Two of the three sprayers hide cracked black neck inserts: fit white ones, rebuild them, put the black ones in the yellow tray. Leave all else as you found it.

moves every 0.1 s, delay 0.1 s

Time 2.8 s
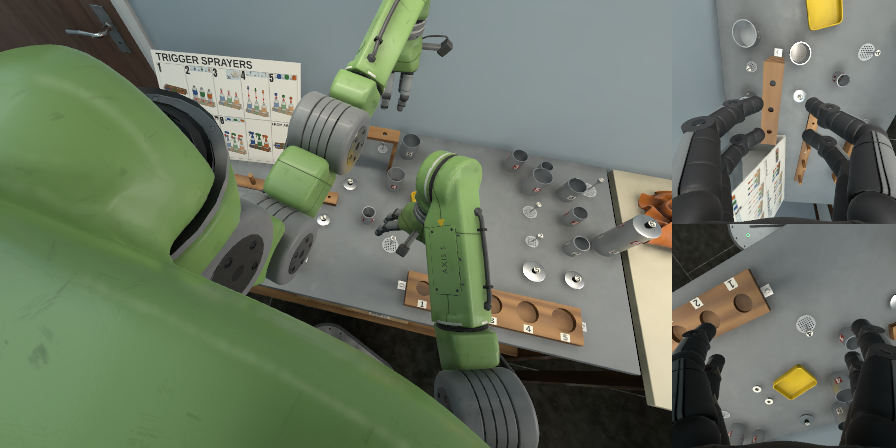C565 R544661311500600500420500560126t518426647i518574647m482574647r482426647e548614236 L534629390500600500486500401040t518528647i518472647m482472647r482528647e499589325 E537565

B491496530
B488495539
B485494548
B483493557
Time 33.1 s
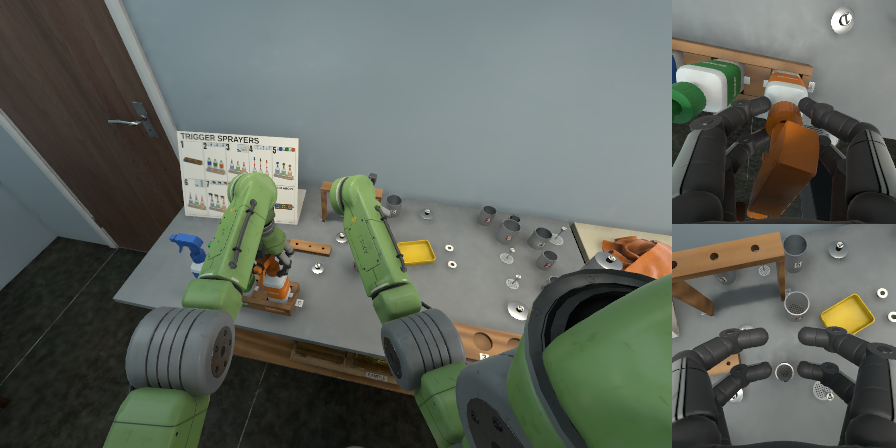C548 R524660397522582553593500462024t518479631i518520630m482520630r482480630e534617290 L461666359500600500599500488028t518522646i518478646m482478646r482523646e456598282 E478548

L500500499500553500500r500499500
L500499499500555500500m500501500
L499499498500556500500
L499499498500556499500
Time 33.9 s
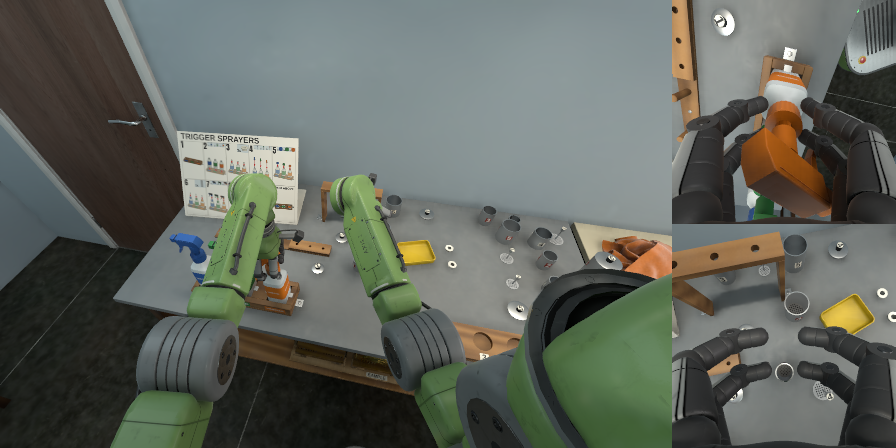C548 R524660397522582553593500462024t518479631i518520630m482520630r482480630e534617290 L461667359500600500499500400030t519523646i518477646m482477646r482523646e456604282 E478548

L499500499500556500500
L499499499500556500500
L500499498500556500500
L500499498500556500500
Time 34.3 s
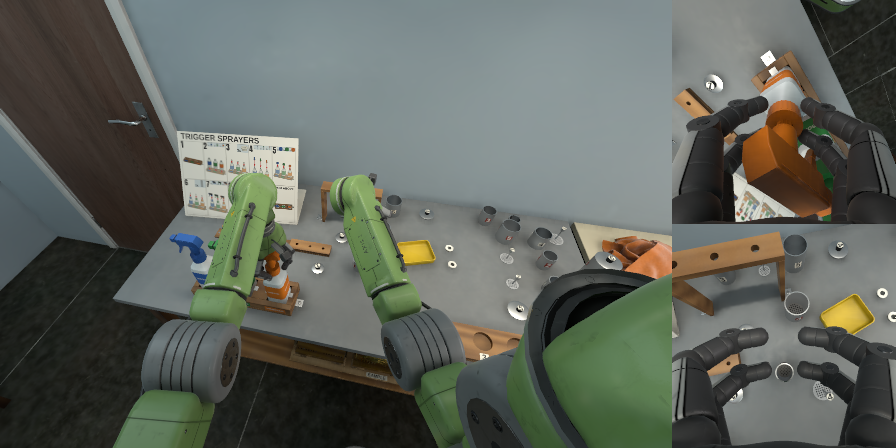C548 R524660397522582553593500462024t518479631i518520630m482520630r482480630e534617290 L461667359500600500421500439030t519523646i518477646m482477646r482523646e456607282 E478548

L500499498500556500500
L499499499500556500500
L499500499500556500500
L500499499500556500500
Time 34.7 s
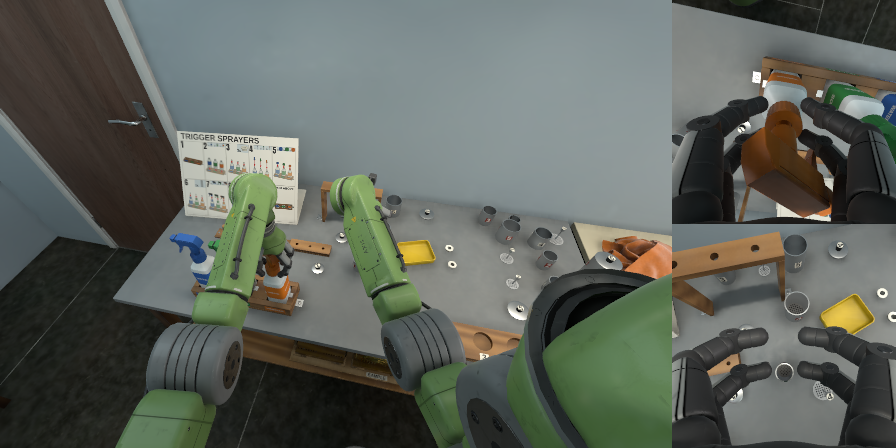C548 R524660397522582553593500462024t518479631i518520630m482520630r482480630e534617290 L461667359500600500401500514030t519523646i518477646m482477646r482523646e456610282 E478548

L500499498500555500500
L500499498500549500500
L500499498500540500500
L500499499500529500500
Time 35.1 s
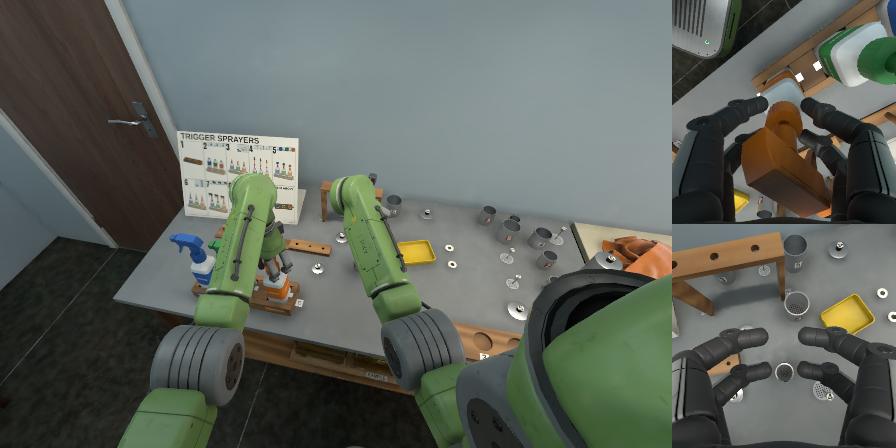C548 R524660397522582553593500462024t518479631i518520630m482520630r482480630e534617290 L461667359500600500431500572030t519523646i518477646m482477646r482523646e456613282 E478548

L499500498500519500500
L499499498500509500500
hold
hold
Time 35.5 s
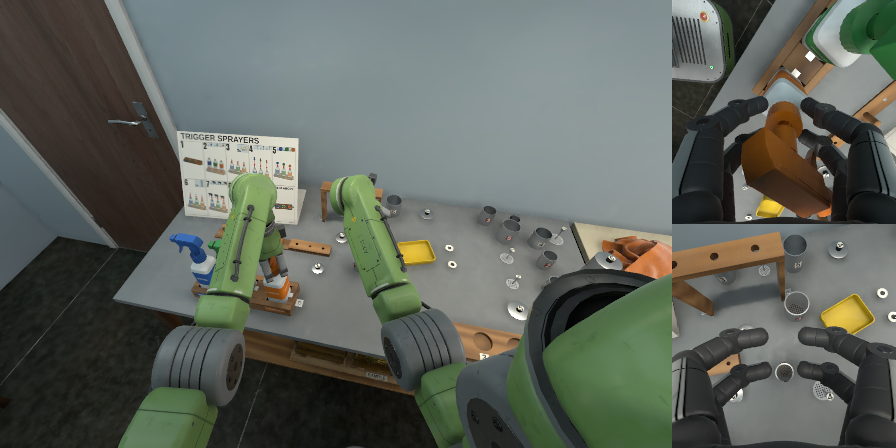C548 R524660397522582553593500462024t518479631i518520630m482520630r482480630e534617290 L461667359500600500456500590030t519523646i518477646m482477646r482523646e456613282 E478548

hold
L500499499501498500500t500495500i500505500m500505500r500496500
L500499499501497500500t500491500r500491500
Lt500496500i500505500m500505500r500496500
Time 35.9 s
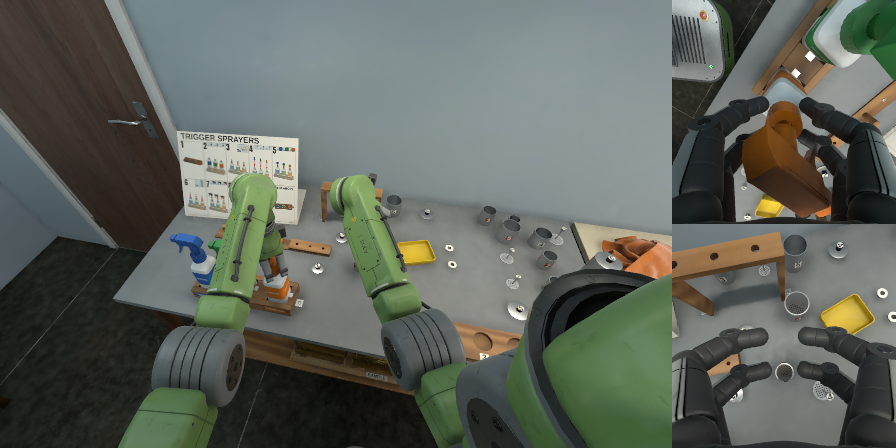C548 R524660397522582553593500462024t518479631i518520630m482520630r482480630e534617290 L461667359500600500455500589025t519520646i518479647m482479647r482521646e456613282 E478548

L499499498500499500500t500496500i500505500m500505500r500496500
L499500498500499500500t500499500i500502500m500502500r500499500
L499500499500498499500t500496499i500505498m500505498r500494498
L500499499500493499500t500491497i500512495m500513495r500487495
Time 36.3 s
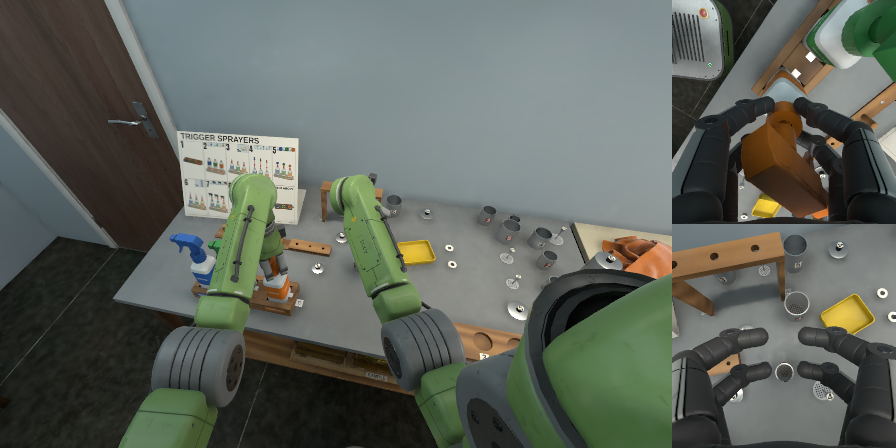C548 R524660397522582553593500462024t518479631i518520630m482520630r482480630e534617290 L461667359500600500453500588017t519516646i518483647m482483647r482517646e456613282 E478548

L500499498500485500500t500487494i500518492m500519492r500482492
L500499498500472500500r500484493
L500498499500460500500
L500498499500451500500i500515494r500485494
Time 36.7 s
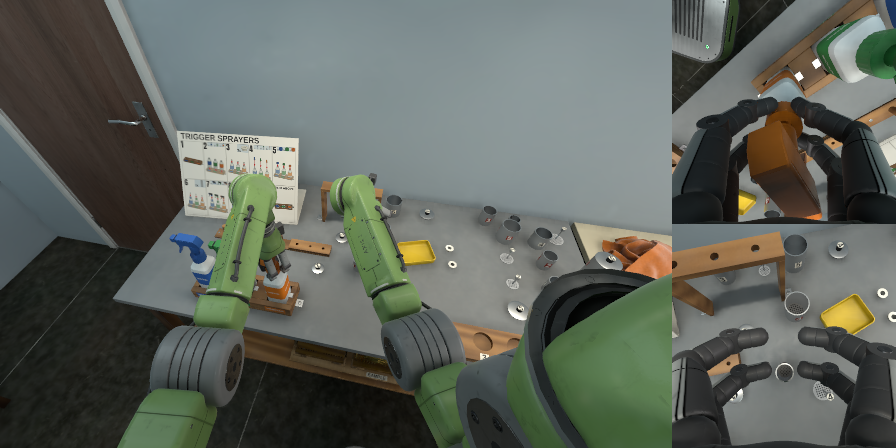C548 R524660397522582553593500462024t518479631i518520630m482520630r482480630e534617290 L461667359500600500430500571011t519513645i518486645m482486646r482513645e456613282 E478548

L500498498500447500500
L499498498500445500500
L499498499500444500500
L500498499500444500500
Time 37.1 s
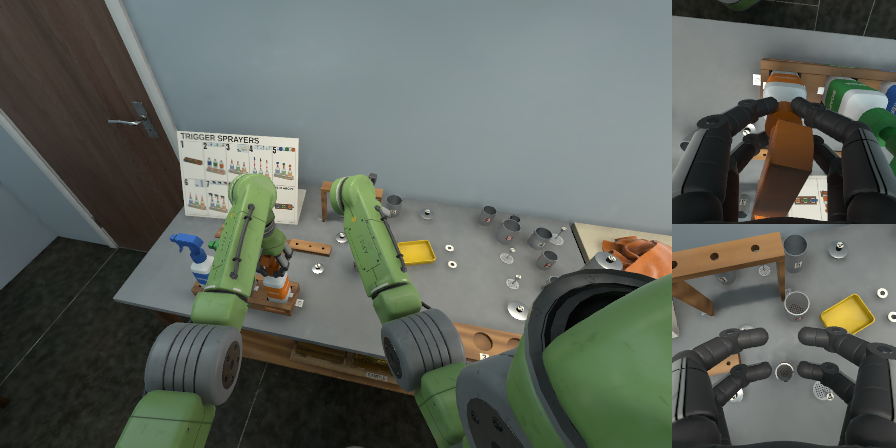C548 R524660397522582553593500462024t518479631i518520630m482520630r482480630e534617290 L461667359500600500400500503011t519513645i518486645m482486646r482513645e456609282 E478548

L500498498500444500500
L500498499500444500500e500493501
L499498499500444500500
L500498499500444500500
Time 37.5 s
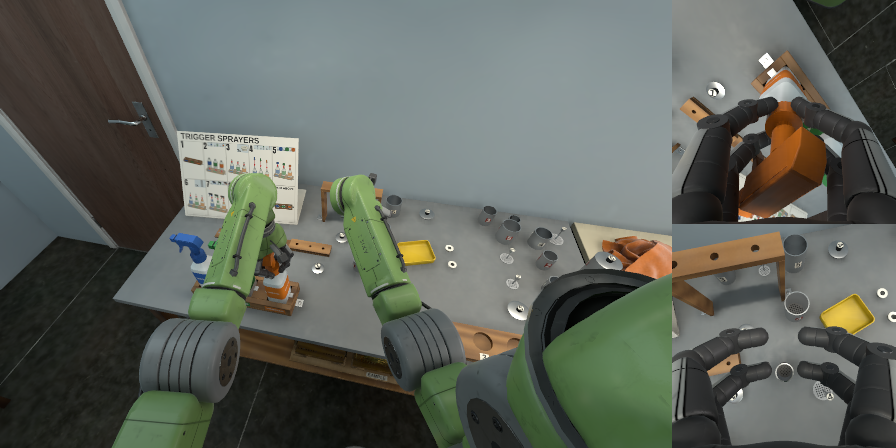C548 R524660397522582553593500462024t518479631i518520630m482520630r482480630e534617290 L461667359500600500428500431011t519514645i518487645m482486646r482513645e456606282 E478548

L499498498500444500500
L499498499500444500500e500493501
L499498499500444500500e500498501
L500498498500444500500e500500501
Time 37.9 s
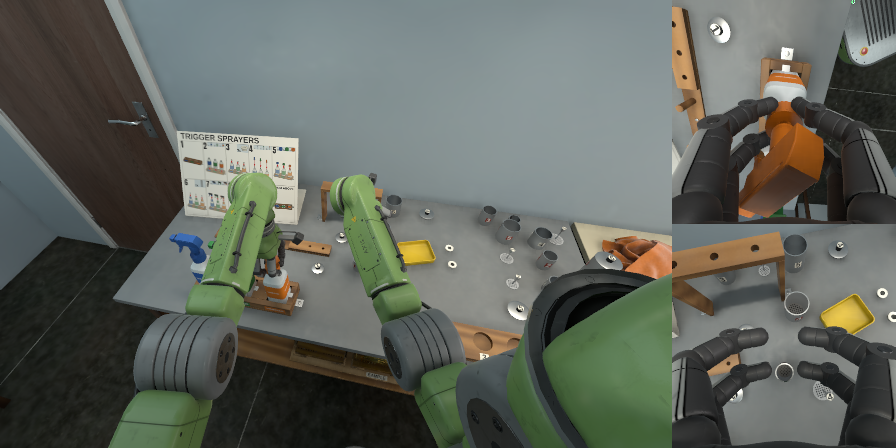C548 R524660397522582553593500462024t518479631i518520630m482520630r482480630e534617290 L461666359500600500499500400011t519514645i518487645m482486646r482513645e456603282 E478548

L500498498501444500500e500501501
L500498499501444500500
Re499499502 L500498498500444500500e500500502
L500498498500445500500
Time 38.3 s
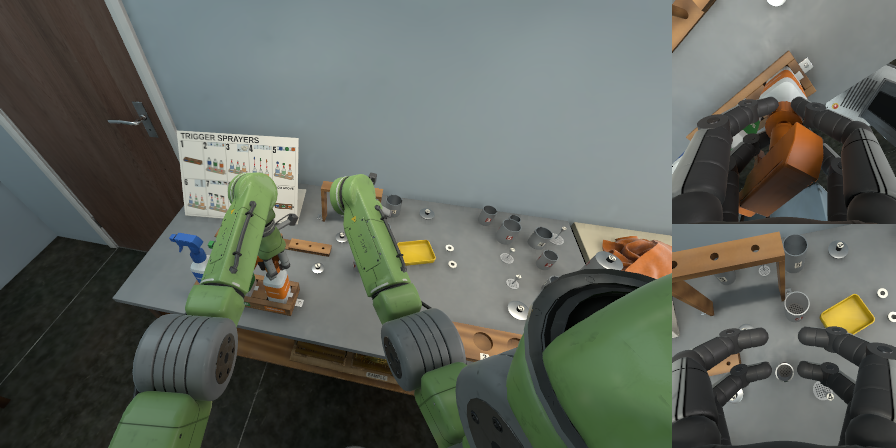C548 R524660397522582553593500462024t518479631i518520630m482520630r482480630e534617290 L461666359500600500571500430011t519514645i518487645m482486646r482513645e457602281 E478548

L499498499500446500500
L499498499500451500500
L499498498500459500500
L500498498501471500500
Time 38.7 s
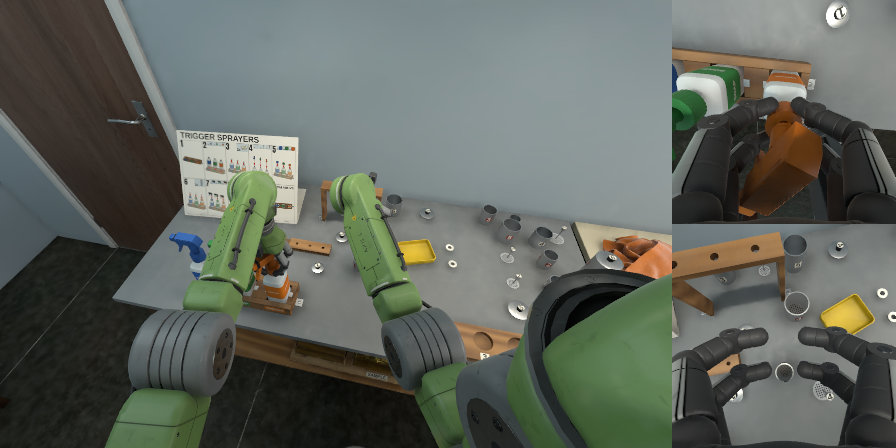C548 R524659397522582553593500462024t518479631i518520630m482520630r482480630e534616290 L461665359500600499599500488011t519514645i518487645m482486646r482513645e456600282 E478548

L500498499501481500500i501514494r501485493
L500498499500491500500
L499498499500497500500
hold
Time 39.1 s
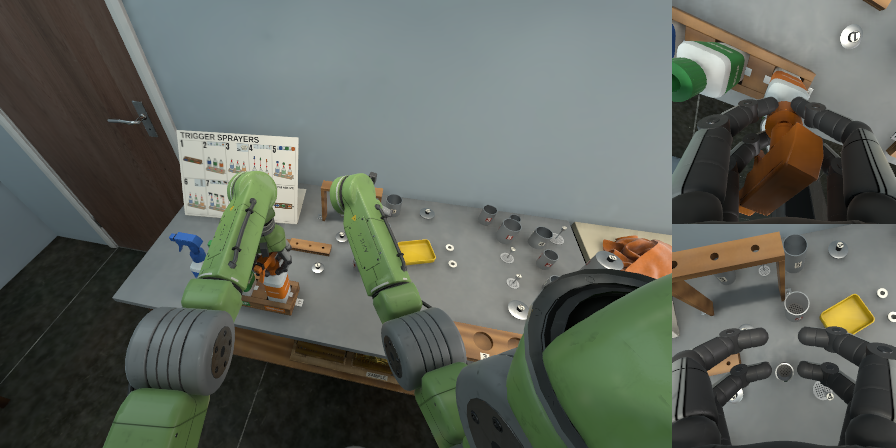C548 R524659397522582553593500462024t518479631i518520630m482520630r482480630e534616290 L461665359500600500598500518011t519513645i518487645m482486646r482513645e456598282 E478548

hold
Lt499495498i500507497m500508497r500492497
Re499499502 Lt500501500i500501500m500501500r500499500e500504501
L500498498500501500500i500499500m500499500r500501500
L500499498500502500500t500501500i500499500m500499500r500501500
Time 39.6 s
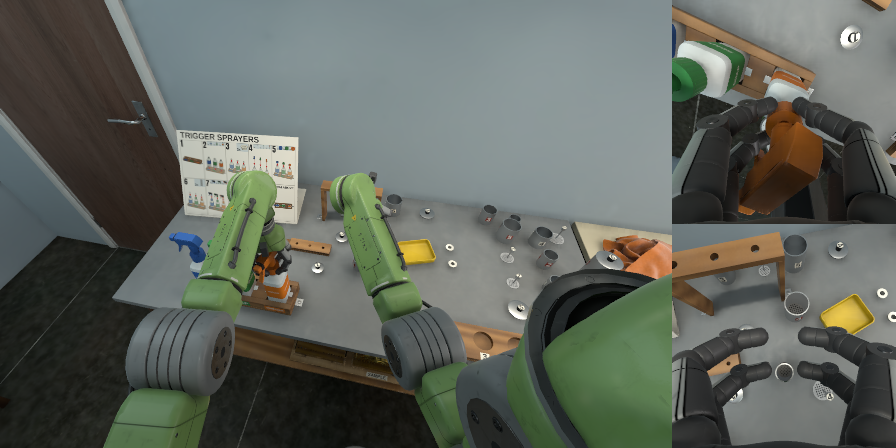C548 R524659397522582553593500462024t518479631i518520630m482520630r482480630e534616290 L461665359500600500598500518014t519515646i518486646m482485646r482515646e456598282 E478548

L500499499500508500500t500501500i500498500m500498500r500502500
L499499499500515500500t500502500i500498500m500498500r500502500
L499499498500528500500t500506500i500494500m500494500r500506500
L499499498500539500500i500494500m500494500r500507500
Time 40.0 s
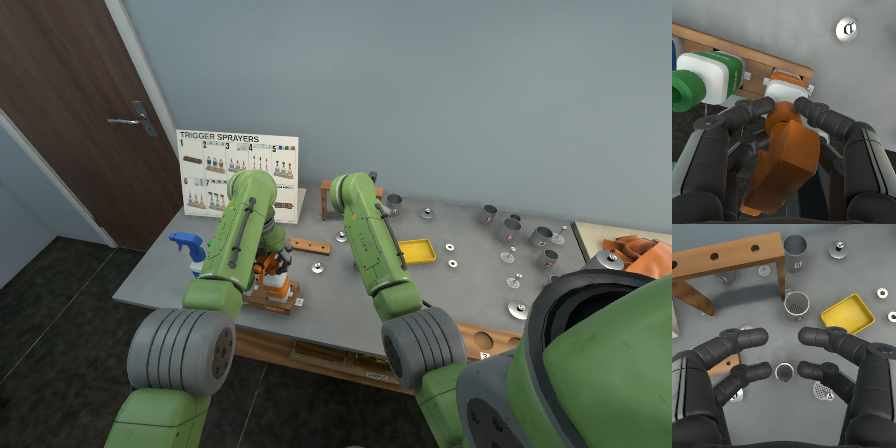C548 R524659397522582553593500462024t518479631i518520630m482520630r482480630e534615290 L461665359500600500600500503018t519517646i518483646m482482646r482518646e456599282 E478548

L500500498500547500500
L500500498500551500500t499502501r500502501
L500500498500552500500i500499501
L500499499500552499500
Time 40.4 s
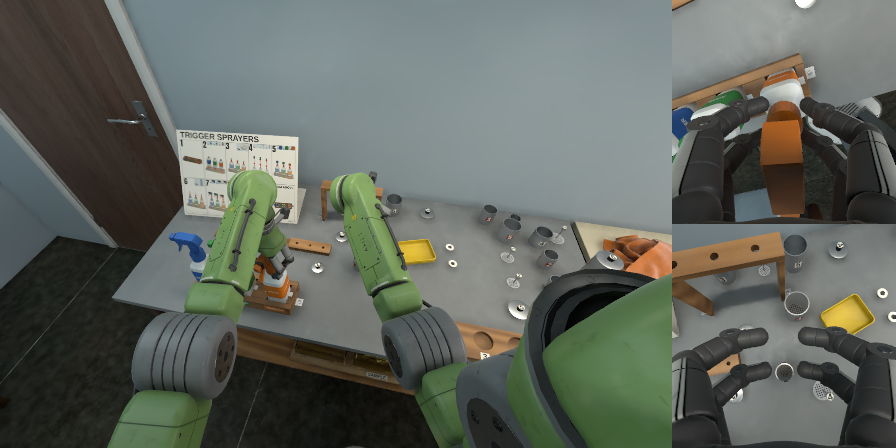C548 R524659397522582553593500462024t518479631i518520630m482520630r482480630e534615290 L461665359500600500580500439029t519522646i518478646m482477646r482523646e456601282 E478548

L499499498500551500500
L499499499500552500500
L500500498500552500500
L500499499500552500500
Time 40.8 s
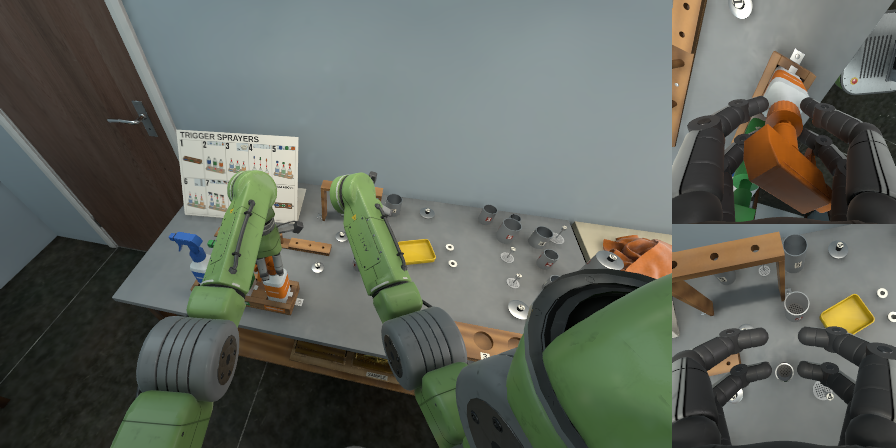C548 R524659397522582553593500462024t518479631i518520630m482520630r482480630e534615290 L461665359500600500527500404030t518523647i518477647m482477646r482523647e456604282 E478548

L499499498500552500500
L499499499500552500500
L500499499500551500500
L500499499500552500500
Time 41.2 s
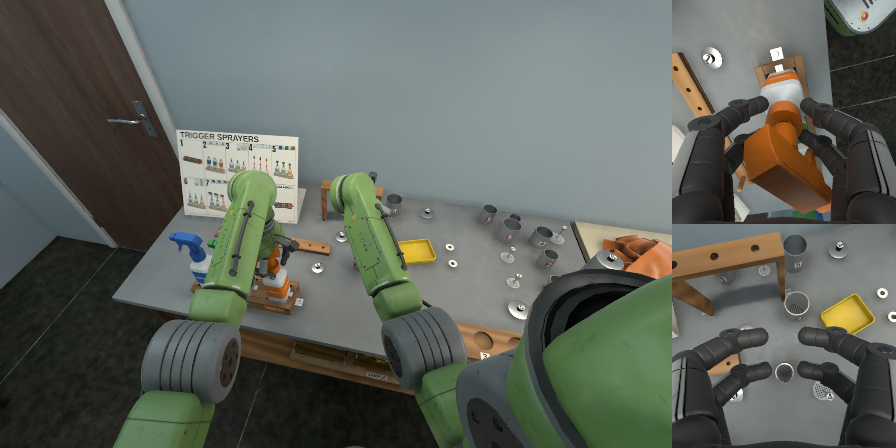C548 R524659397522582553593500462024t518479631i518520630m482520630r482480630e534615290 L461665359500600500455500411030t518523647i518477647m482477646r482523647e456607282 E478548

L500499498500552500500
L499500498500552500500
L500499498500551500500
L499499498500552500500
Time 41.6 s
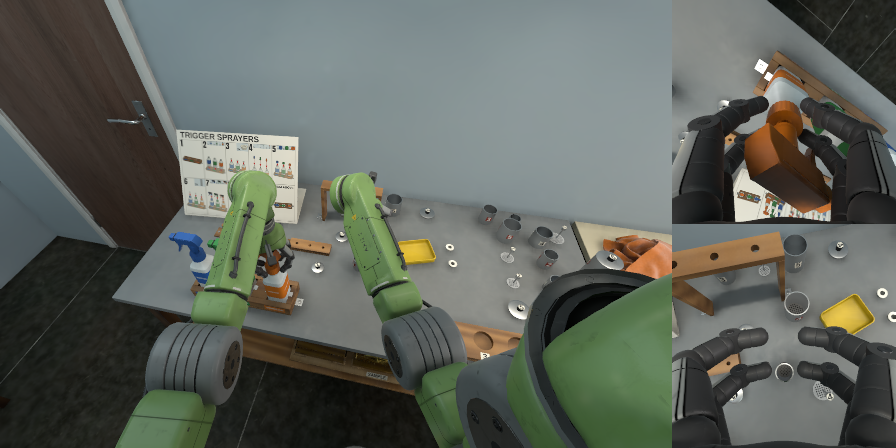C548 R524659397522582553593500462024t518479631i518520630m482520630r482480630e534615290 L461665359500600500404500474030t518523647i518477647m482477646r482523647e456610282 E478548

L500499498500552500500
L500500499500552500500
L500500499500552500500
L499499499500551500500
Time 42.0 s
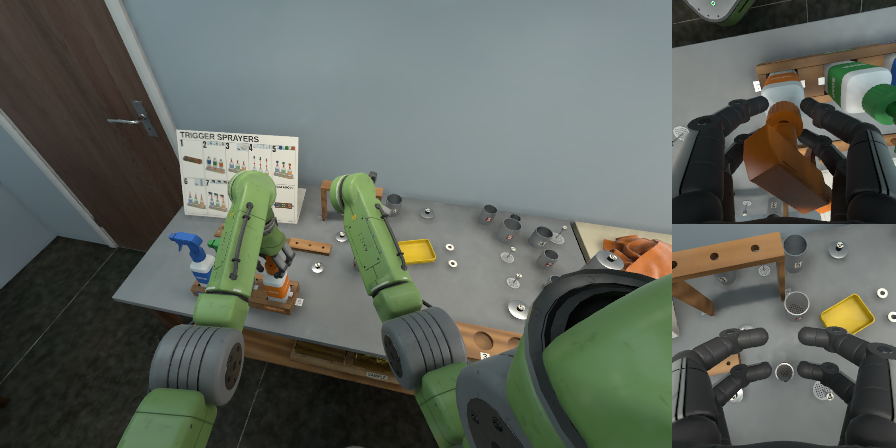C548 R524659397522582553593500462024t518479631i518520630m482520630r482480630e534615290 L461665359500600500411500546030t518523647i518477647m482477646r482523647e456612282 E478548

L499499498500546500500
L500499498500539500500
L500499498500529500500
L499499499500519500500
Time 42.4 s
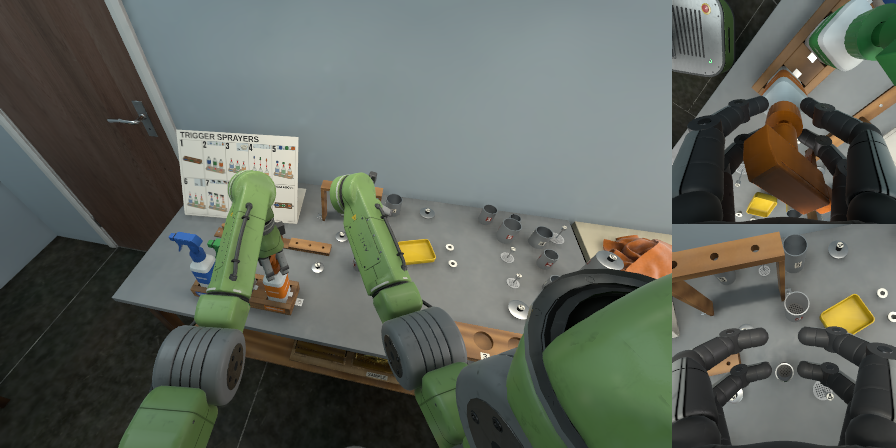C548 R524659397522582553593500462024t518479631i518520630m482520630r482480630e534615290 L461665359500600500454500589030t518523647i518477647m482477646r482523647e456614283 E478548

L499499499500509500500
hold
L500499498
hold
Lt500497500i500503500m500502500r500497500
